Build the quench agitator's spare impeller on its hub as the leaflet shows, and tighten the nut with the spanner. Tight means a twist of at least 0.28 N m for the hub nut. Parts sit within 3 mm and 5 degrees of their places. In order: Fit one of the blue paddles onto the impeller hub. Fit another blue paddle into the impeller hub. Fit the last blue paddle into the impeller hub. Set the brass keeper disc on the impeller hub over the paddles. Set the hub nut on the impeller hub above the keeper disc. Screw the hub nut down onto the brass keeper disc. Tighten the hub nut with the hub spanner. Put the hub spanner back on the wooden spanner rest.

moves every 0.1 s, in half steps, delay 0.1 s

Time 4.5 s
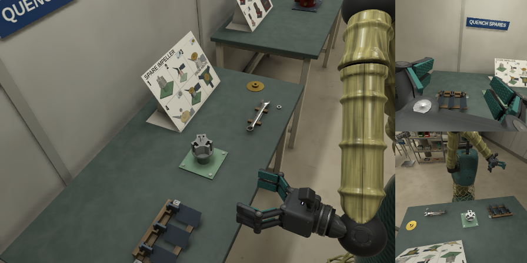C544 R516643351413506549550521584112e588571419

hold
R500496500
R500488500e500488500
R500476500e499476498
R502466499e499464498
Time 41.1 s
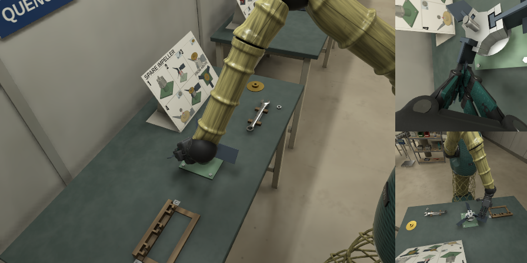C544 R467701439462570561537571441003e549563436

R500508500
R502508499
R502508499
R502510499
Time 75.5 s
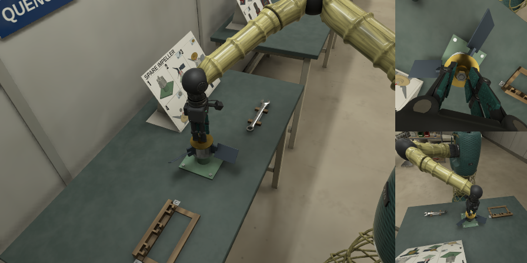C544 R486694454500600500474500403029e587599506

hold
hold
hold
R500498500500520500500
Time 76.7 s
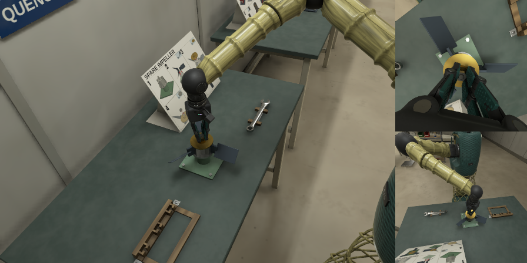C544 R486694454500600500400500492016e586591503

R500500500500608500500
R500500500502608499500
R500500500502608499500
R500500500500608500500e492466477
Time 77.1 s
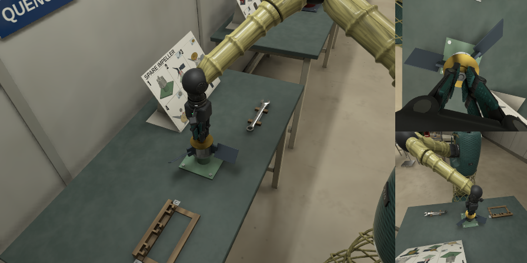C544 R486694454500600500425500566016e584585499

R500500500500608500500
R500500500502608499500
R500500500502608499500
R500500500500608500500
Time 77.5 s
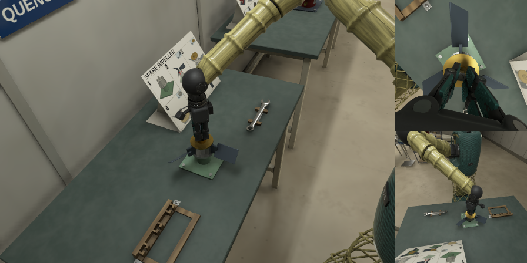C544 R486694454500600500486500599016e583579495

R500500500500610500500e487458463
R500500500502612499500
R500500500502614499500
R500500500502614499500
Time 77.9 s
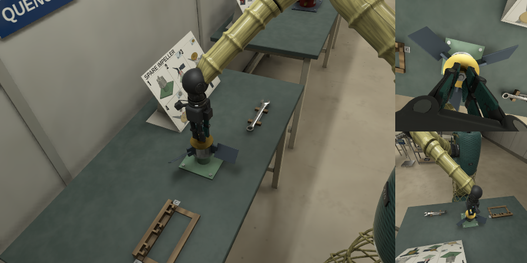C544 R486694454500600499562501578016e580571488

R500500500502612499500e481454443
R500500500502614499500
R502500499502614499500
R502498499502614499500
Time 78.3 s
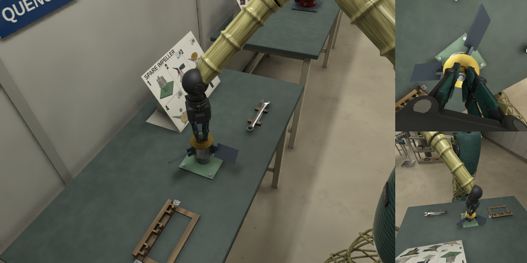C544 R486694454499600500600501505016e577562477

R501498502502600499500e477462434
R501498502502578499513
R500498500502550499500
hold
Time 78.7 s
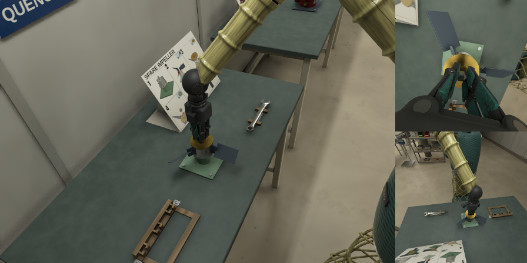C544 R486694454500600500575500433028e572554463

R500500500500504500500
hold
R502500499500476500500
R502500499500440500500
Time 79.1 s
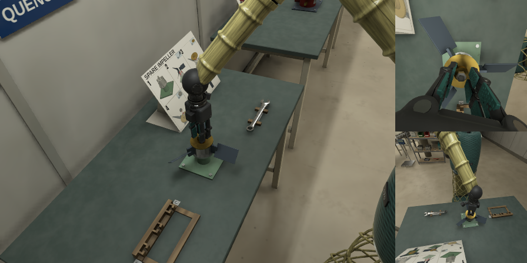C544 R486694454500600500573500431029e572554464

R500500500500412500500
R500500500500396500500e519534560
R499500498500390500500
R501500497500390500500
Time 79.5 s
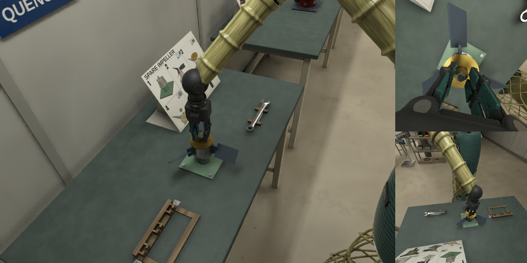C544 R486694454500600500598500481029e575559473

R500500500498390501500
R500500500498390501500
R500500500498390501500e516540542
R501500497500388500500
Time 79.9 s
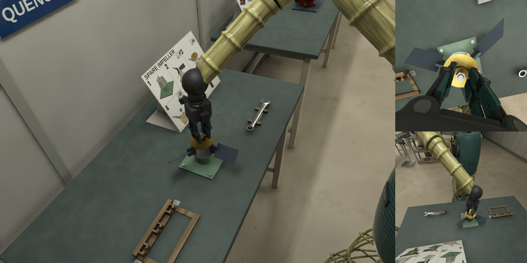C544 R486694454500600500581500559029e580569485

R501498497500388500500
R499500498500390500500
R498500501498392501500
R500500500498392501500
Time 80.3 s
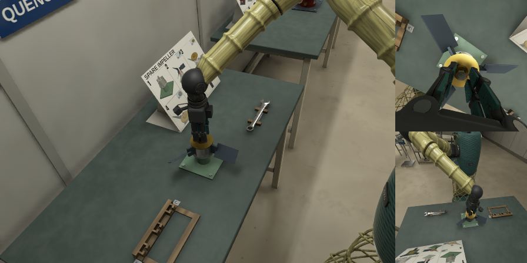C544 R486694454500600500500500600029e583580495

R502500499498392501500
R501500497500394500500
R499500498500394500500
R500500500500394500500
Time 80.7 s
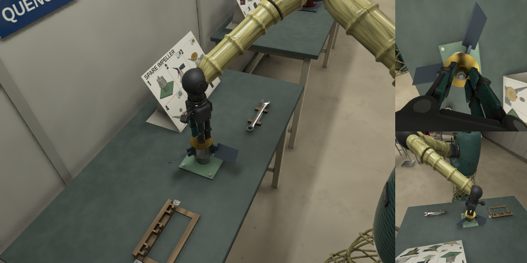C544 R486694454500600500429500570029e585587500

R500500500498394501500
R502500499498394501500
R499500498498394501500
R499500498501396502500
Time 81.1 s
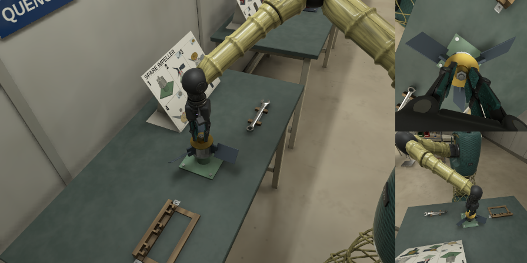C544 R486694454500600499400500498029e586593504

R499500498501396502500
R501500497500394500500
R502500499500394500500
R500498500500400500500
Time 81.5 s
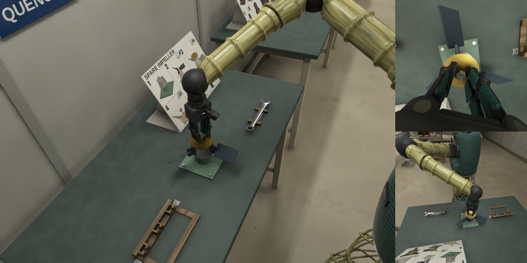C544 R486694454500600500424500435029e587597505

R500500500500414500500
R499500498500448500500
R501500497500482500500
hold
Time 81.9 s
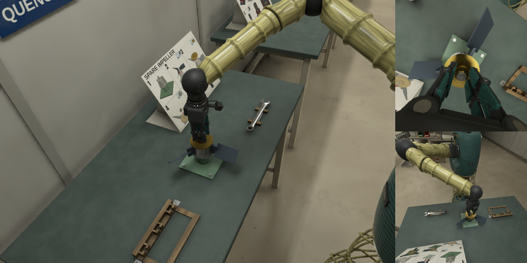C544 R486695454500600500475500403029e587600507

R500498500500500500500
hold
hold
R501500497500500500486
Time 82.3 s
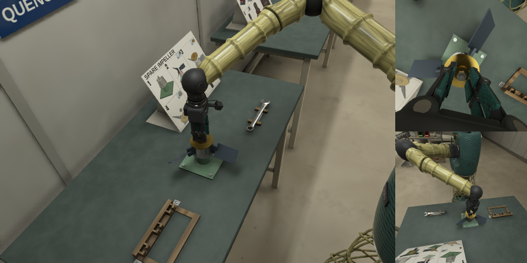C544 R486694454500600500475500403029e587600507

hold
hold
R500500500500500500497
R500500500500506500500
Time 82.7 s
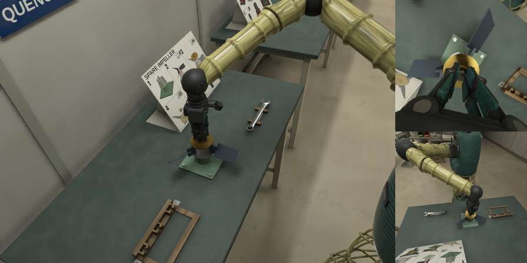C544 R486694454500600500475500403016e587600507

R500500500500538500500
R500500500500572500500
R500500500500594500500
R500500500502602499500
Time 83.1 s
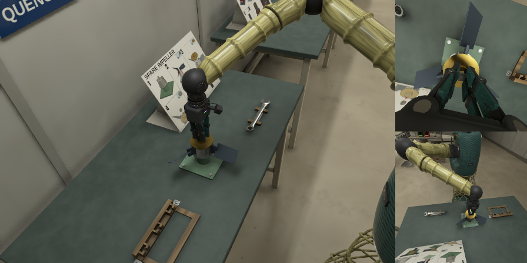C544 R486694454500600499443499418016e587599506

R500500500502604499500
R500500500500602500500
R500500500500602500500
R500500500502604499500
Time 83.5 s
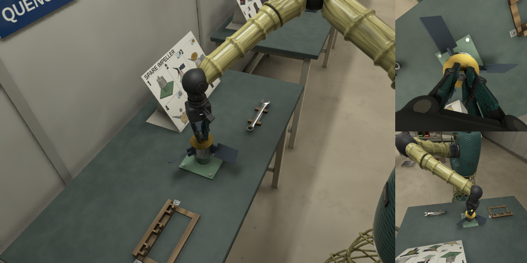C544 R486694454499600500402499481016e586594504

R500500500502606499500
R500500500500606500500
R500500500500608500500e494466480
R500500500501608497500
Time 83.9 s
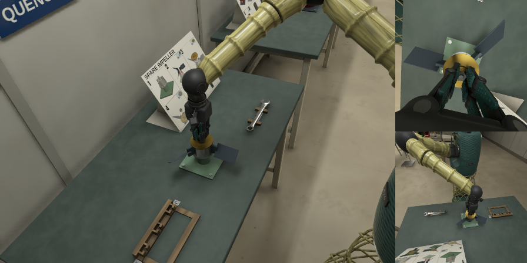C544 R486695454499600500423500564016e585587500

R500500500501608497500
R500500500502608499500
R500500500503608501500
R500500500502608499500
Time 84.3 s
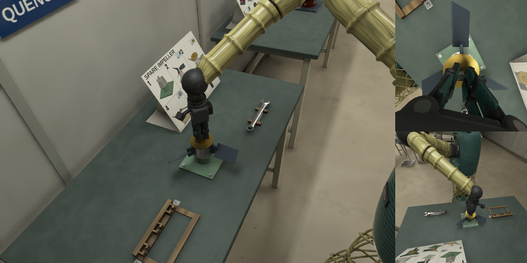C544 R486695454500600500483500599016e583582496

R500500500500608500500
R500500500502612499500
R500500500502614499500e483454456
R500500500502614499500
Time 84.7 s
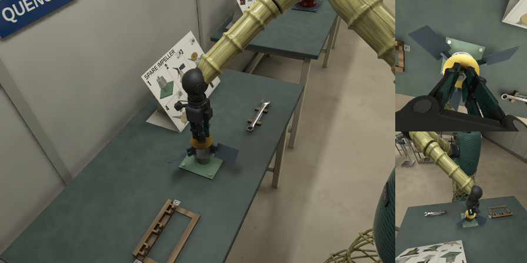C544 R486695454500600499569501572016e580571488

R500500500502612499500
R500500500502612499500
R500500500502614499500e477452438
R502500499502614499500
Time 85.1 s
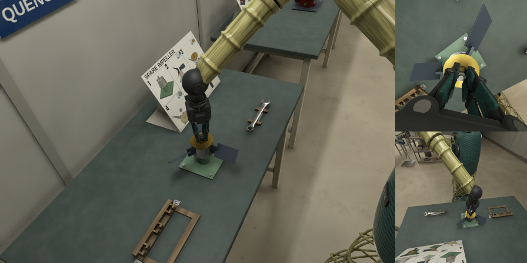C544 R486695454500600499600501507016e578565480

R500500500502610499500
R501500502502592499500
R501500502502570499513
R501500502502538499500
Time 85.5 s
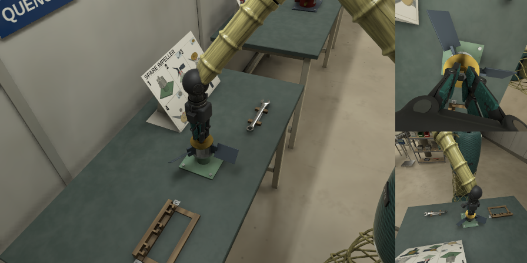C544 R486695454499600499578500438016e573556468

hold
hold
R501500497500492500500
R499500496500462500500
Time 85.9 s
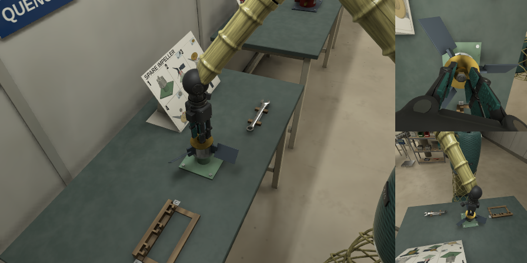C544 R486695454499600500572500431029e573555465

R501500497500428500500
R501500502500406500500e518532551
R501500502500394500500
R499498498500390500500
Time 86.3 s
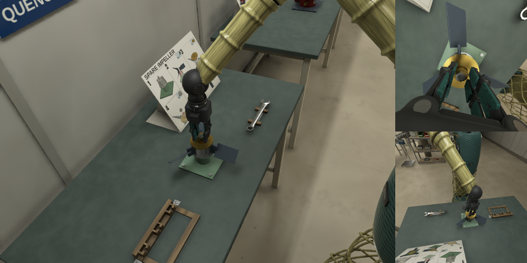C544 R486695454500600500598500479029e575559472

R499498498500390500500
R500500500500388500500
R500502500498388501500
R500500500498390501500e515542543
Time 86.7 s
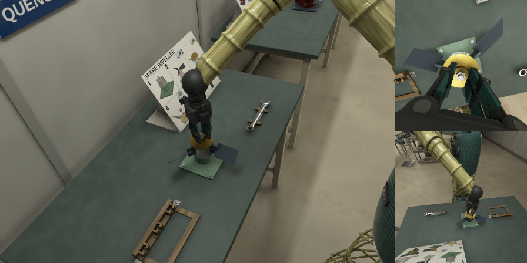C544 R486695454500600500575500566029e580571487

R500500500500390500500
R501500497500388500500
R499500498498388501500
R500500500498392501500
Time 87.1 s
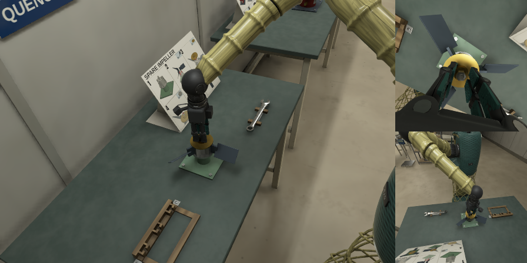C544 R486695454500600500502500600029e583580495

R500500500500394500500
R501500497500394500500
R501498497498394501500
R500500500498394501500
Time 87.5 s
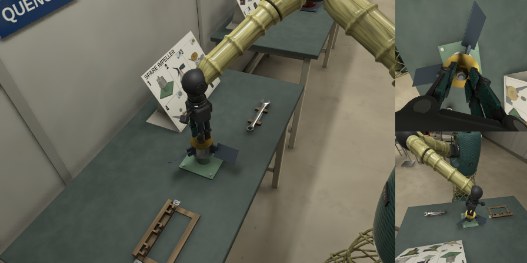C544 R486695454500600500437500578029e584585499

R500500500500394500500
R500500500500394500500
R499498498500394500500
R501500497500394500500
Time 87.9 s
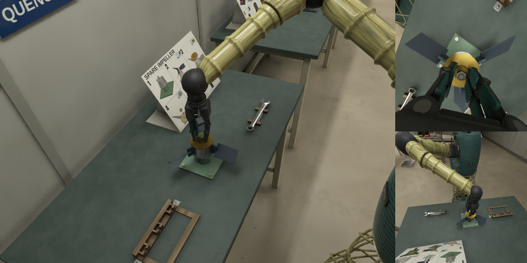C544 R486695454500600500400500500029e586593503

R501500497498394501500
R500502500498394501500
R500500500501394502500
R499498498501398502500
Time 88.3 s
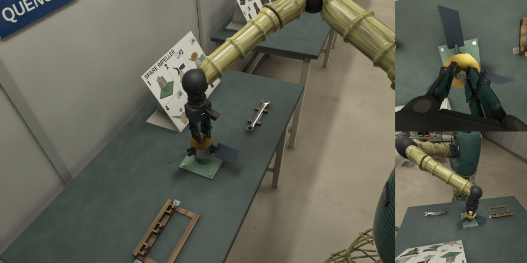C544 R486695454500600500423500436029e587597505

R501500497500404500500
R502500499500426500500
R500500500500462500500
hold
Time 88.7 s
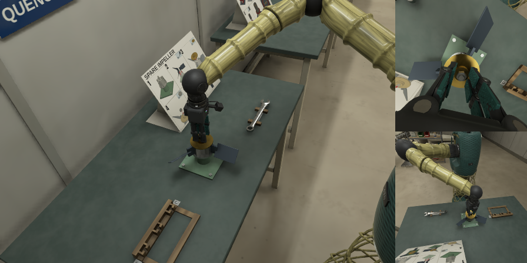C544 R486695454500600500474500404029e587600507

hold
R501500497500500500486
hold
hold
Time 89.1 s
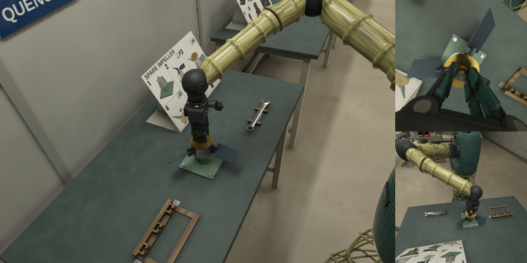C544 R486695454500600500476500403017e587600507

hold
R500498500500506500500
R500498500500536500500
R500500500500570500500
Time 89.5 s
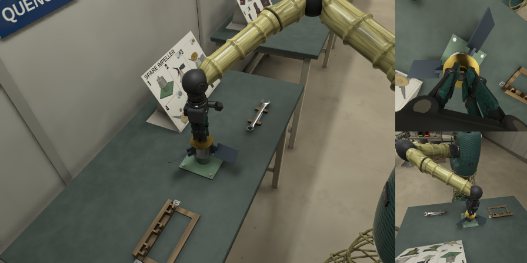C544 R486695454500600500465500406016e587600507

R500500500502590499500
R500500500502600499500
R500500500500604500500
R500500500500604500500
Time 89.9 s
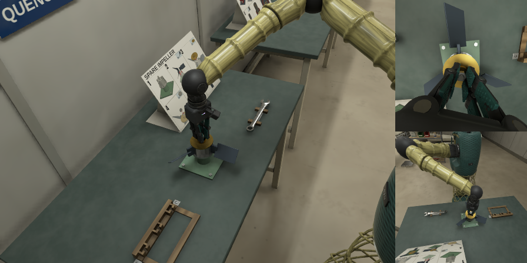C544 R486695454500600500417500444016e586597505

R500500500500602500500
R500500500502602499500
R500500500501604497500
R500500500500606500500
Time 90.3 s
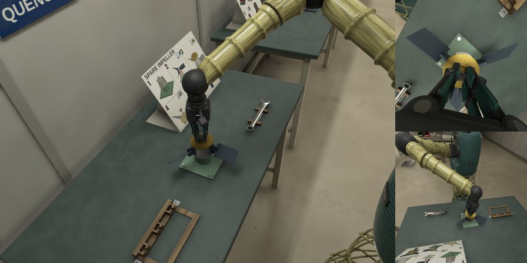C544 R486695454500600500402500517016e586592503

R500500500500608500500
R500500500500608500500
R500498500502608499500e492462477
R500498500502608499500
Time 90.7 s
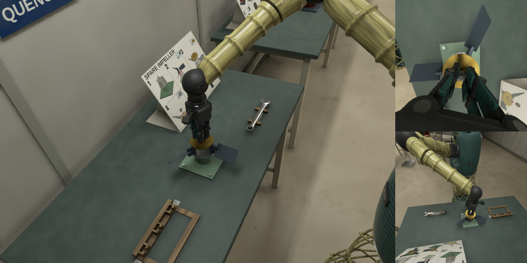C544 R486695454499600499444500583016e585587500

R500498500502608499500
R500498500502608499500
R500498500502608499500
R500498500502608499500
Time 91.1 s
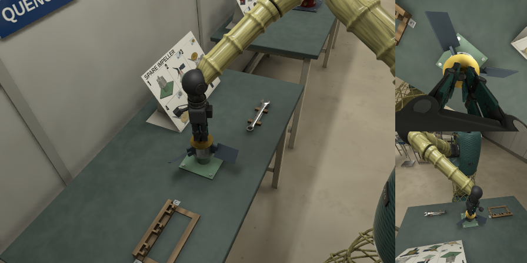C544 R486695454500600500531500595016e582577493

R500500500500608500500e489456462
R500500500500610500500
R502500499502612499500
R502500499502614499500
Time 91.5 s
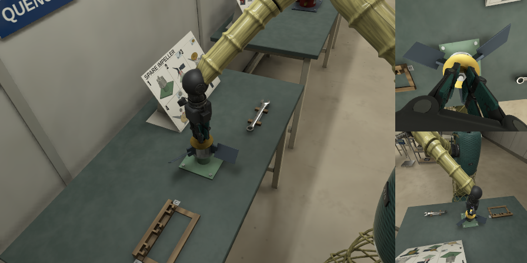C544 R486695454500600499591501542016e579568485

R502498499502614499500
R500498500502614499500
R500498500501612497500
R500498500502596499500e477462438
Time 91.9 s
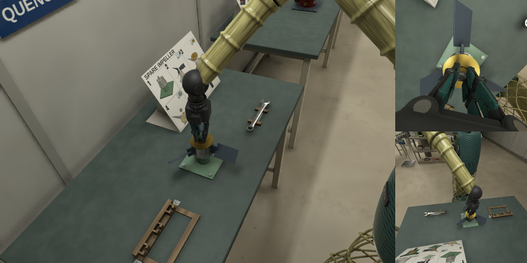C544 R486695454499600499595500469016e576562476

R501498502502574499513
R501498502502544499500
hold
hold
